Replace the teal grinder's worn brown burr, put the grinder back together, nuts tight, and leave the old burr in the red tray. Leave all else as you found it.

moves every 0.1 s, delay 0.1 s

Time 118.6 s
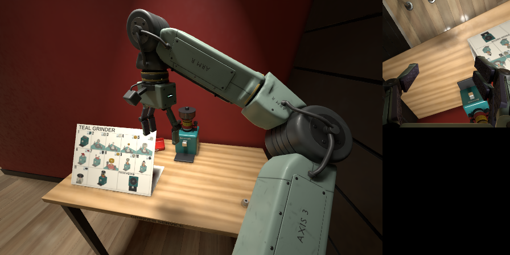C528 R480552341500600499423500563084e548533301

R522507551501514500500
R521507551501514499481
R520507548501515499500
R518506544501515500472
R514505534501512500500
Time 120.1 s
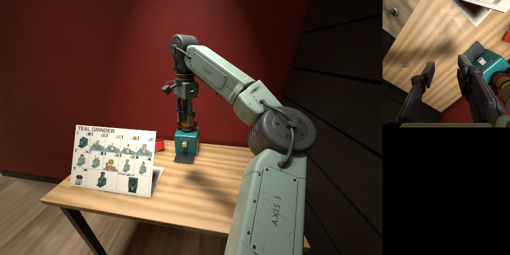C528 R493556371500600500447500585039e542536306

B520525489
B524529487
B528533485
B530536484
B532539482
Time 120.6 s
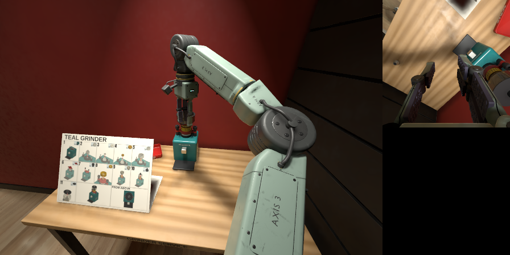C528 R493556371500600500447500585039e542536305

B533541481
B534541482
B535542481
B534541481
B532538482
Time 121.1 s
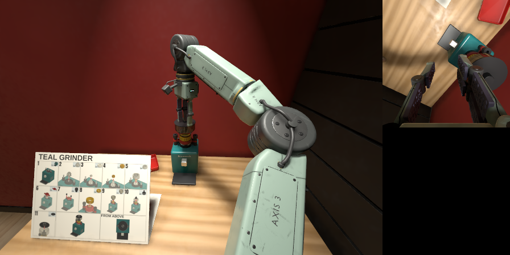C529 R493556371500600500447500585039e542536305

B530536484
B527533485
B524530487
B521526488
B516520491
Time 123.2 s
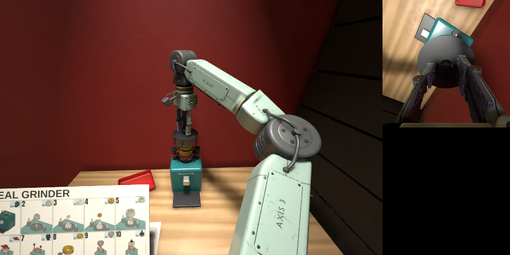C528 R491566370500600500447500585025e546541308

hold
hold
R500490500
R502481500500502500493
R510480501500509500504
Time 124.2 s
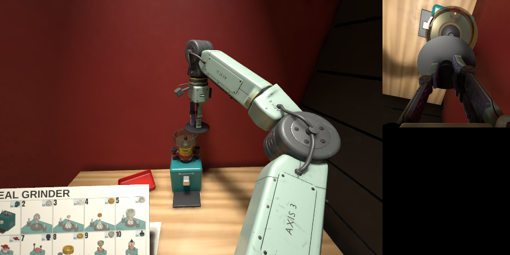C528 R509560372499600500479500598022e553538301

R549527504500524499500
R540538503500524500500
R527548503500524500500
R515554502500524500500
R505558500500523500500
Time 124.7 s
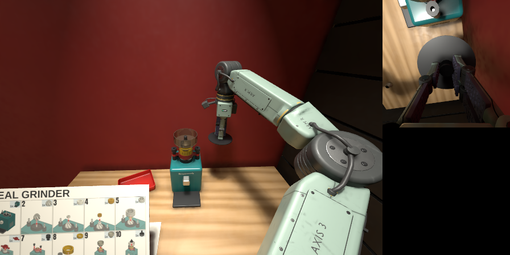C528 R531583374500600500529500596022e566547294

R501558500500524500500
R500557500500524500500
R500558500500524500500
R500558500501523500500
R500556500501523500500
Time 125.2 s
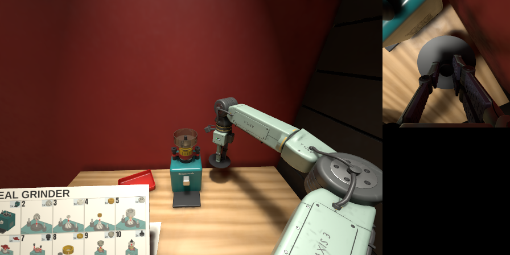C528 R531612374500600499564500577022e572558293

R500550499500522500500
R500542499500519500500
R500530500500512500500
R500517500
R500507500501501500500
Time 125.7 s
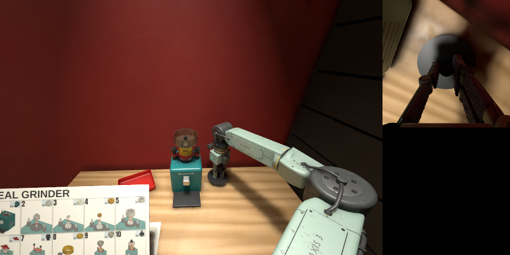C528 R531634373500600499585500553022e574566294

R500502500
hold
hold
R500500500500500500517
R500499500
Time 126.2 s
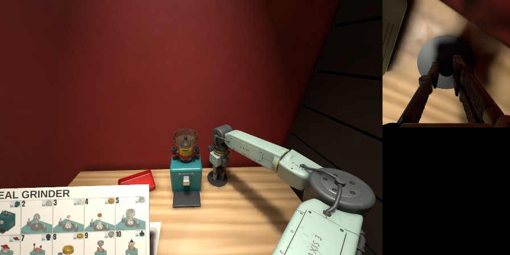C528 R531635374500600500585500552022e574567294

R500498500
R500496500
R500488500
R500478500500500500512
R500464500500503500500
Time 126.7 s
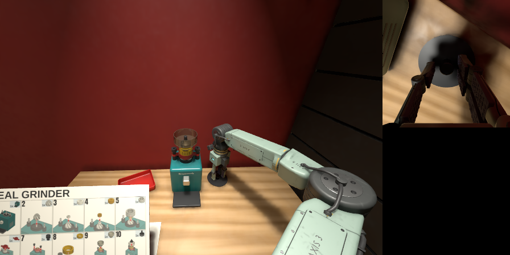C528 R531630374500600500585500552042e573564294

R500453500500507500520
R500445501500510500500
R500440500500512500516
R500440500500513500500
R500440500499513500520
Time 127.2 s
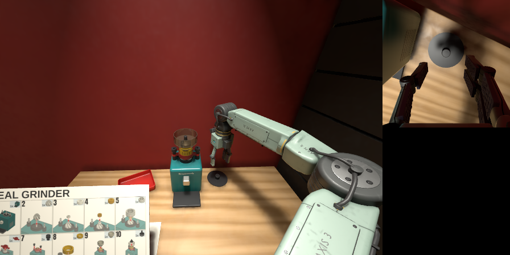C528 R531601374500600501594500535072e569550292

R496440500499512500500
R490442500500512500517e483481506
R479446499500513500500e480484510
R468455497499512500520
R457463496500512500500
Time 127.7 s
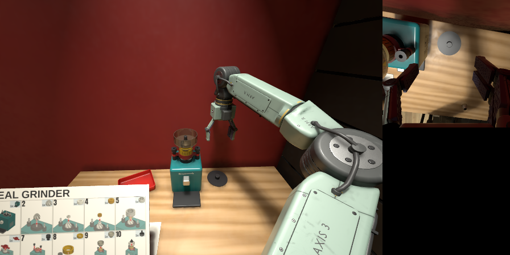C528 R525573373499600500599501514099e559537295

R449471496500512500517e474490516
R447479496500512500500e474496519
R448487496499512500500
R459500496500512500500e482498512
R470513497500512500500e493510513
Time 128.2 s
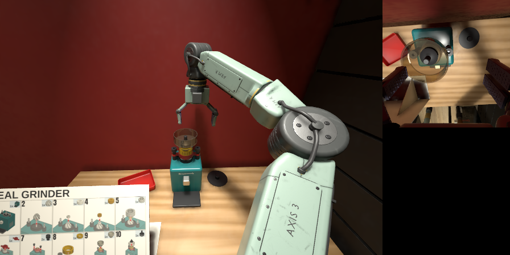C528 R498560371500600500600500491120e545533303

R484522499500511500500e502514510
R494523500500508501500
R498514499500504501500
hold
hold
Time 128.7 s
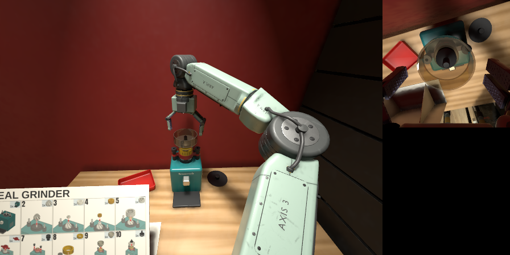C528 R491569370500600500597500477120e547538305

hold
R500507500
R500514500
R500515501
R500513500500500500472
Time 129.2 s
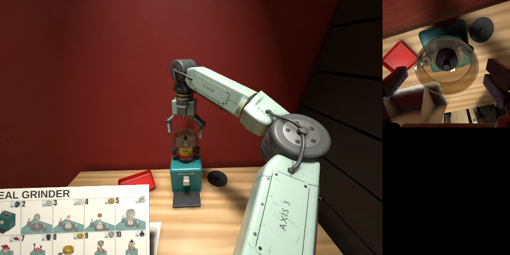C528 R491574370500600500597500477120e548540305

R500508500
R500504500
hold
hold
hold
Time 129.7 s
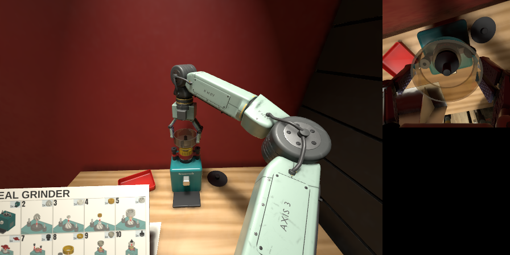C528 R491576370500600500597500477099e549541306

hold
hold
R500500500500500500491
hold
hold
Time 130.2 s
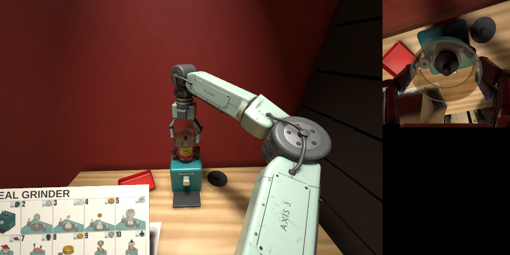C528 R491576370500600500597500477099e549541305

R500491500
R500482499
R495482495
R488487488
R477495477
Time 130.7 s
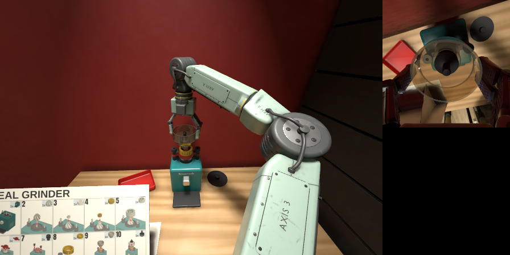C528 R488569366500600500597500477098e547537305

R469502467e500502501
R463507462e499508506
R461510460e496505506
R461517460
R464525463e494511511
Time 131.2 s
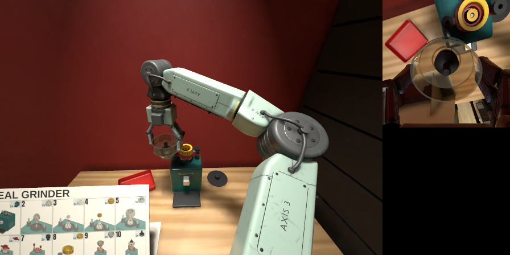C528 R468575346500600501597500477098e546538306

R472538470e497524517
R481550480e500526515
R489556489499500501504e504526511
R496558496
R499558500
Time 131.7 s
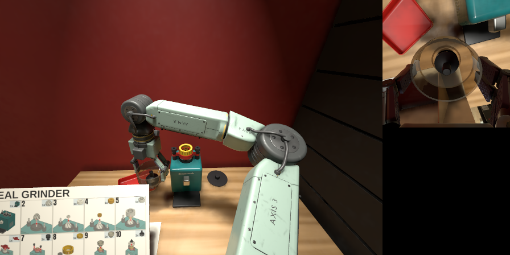C528 R460604338500600500597500477098e546551313

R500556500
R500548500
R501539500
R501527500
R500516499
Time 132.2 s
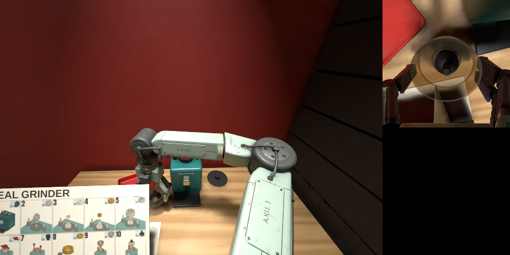C528 R461624338500600500597500477098e548561315

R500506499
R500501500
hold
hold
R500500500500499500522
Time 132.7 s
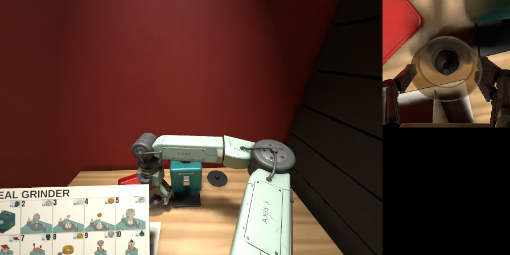C528 R460626338499600500597500477098e548562316

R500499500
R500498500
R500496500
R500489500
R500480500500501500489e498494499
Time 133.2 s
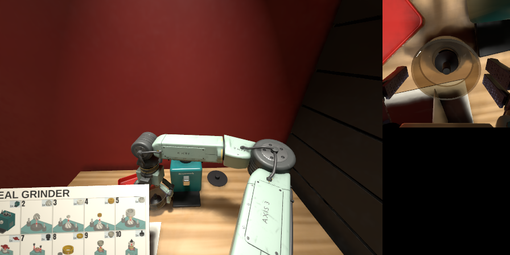C528 R460622338499600500597501477120e548561315

R500468500500505500500
R501458501500510500476
R503449504500514499500
R507447507500515499475
R515452515499516500500
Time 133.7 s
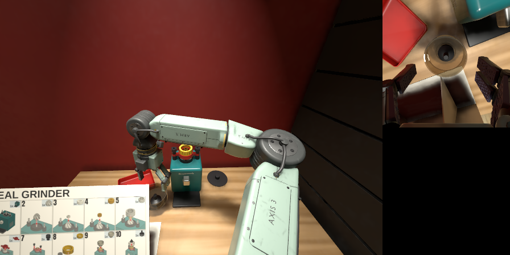C528 R463598340500600500590500457085e547549311

R524458524499517500481
R532468533500517500500e507490490
R535478537500517500500e507496493
R538485540500517500500e507498494
R537488538500516499500
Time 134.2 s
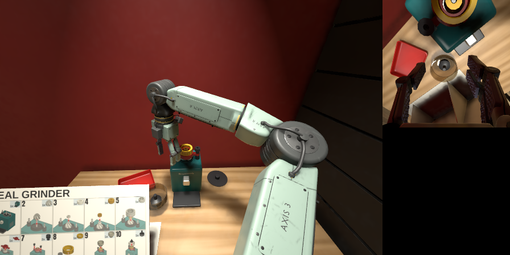C528 R478584357499600500574500433071e551544306

R534490534500516499500
R527493528501516500500
R518499520501514499500
R510504511501511499500
R504505504
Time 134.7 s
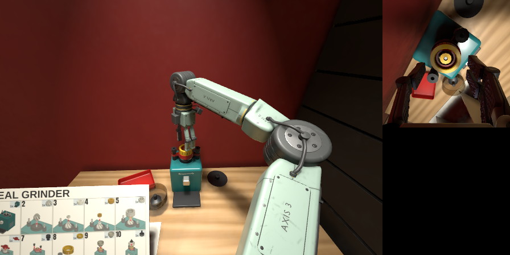C528 R491582370500600500553500415071e551543306

hold
R500500500500500500500
hold
R499501500
R500508500
R500515500
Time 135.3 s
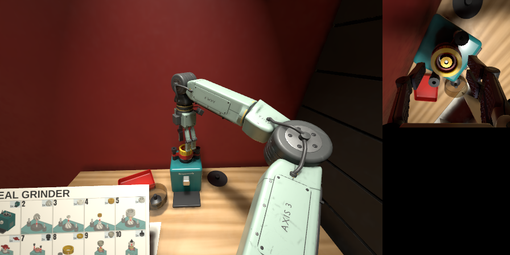C528 R491584370500600500553500415071e551543306

R500517501
R500515500500500500481
R500509500
hold
R501501500
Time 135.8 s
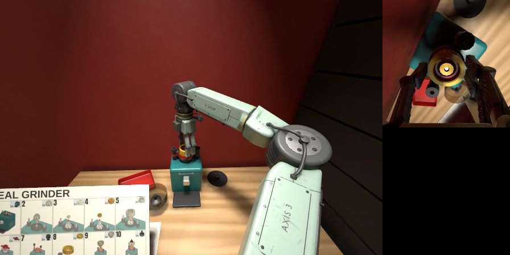C528 R491590370500600500553500415058e553546306

hold
hold
R500501500500500500492
R500499500
R500490500
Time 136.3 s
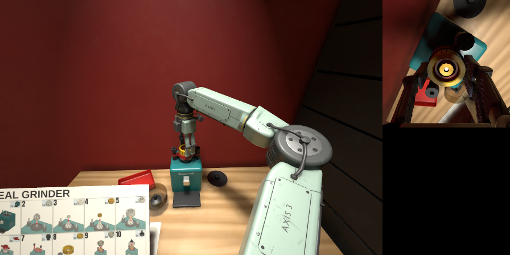C528 R492590370500600500553500415057e553546306

R500478500
R504467497
R510464493
R522478487
R534494480e527501478
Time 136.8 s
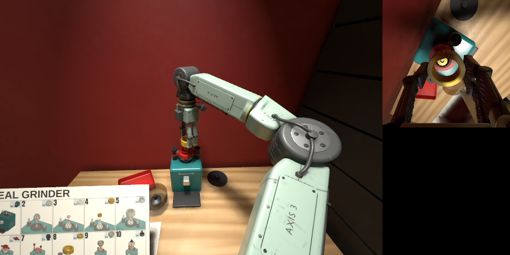C528 R499576366500600500553500415057e554540301

R543508474e537509471
R548516470
R550524469
R545530471
R538541476
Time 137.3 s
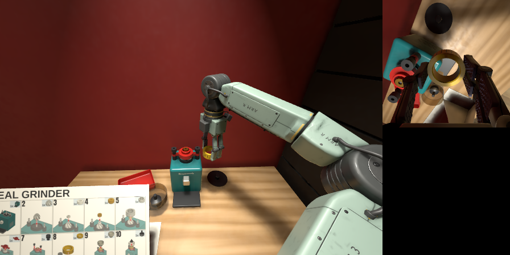C528 R521585352500600501553501415057e575547282

R528550483
R516557491e518530487
R506561496e513532496
R501561499
R500561499
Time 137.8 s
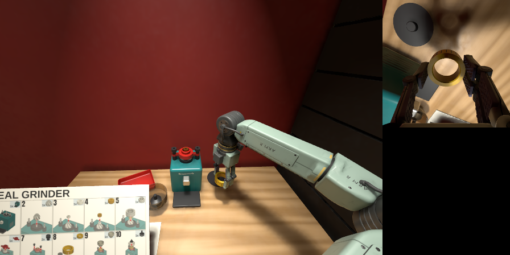C528 R529617347500600500553500415057e584563275

R500552500
R500543500500500500504
R500528500
R500517499
R500507499
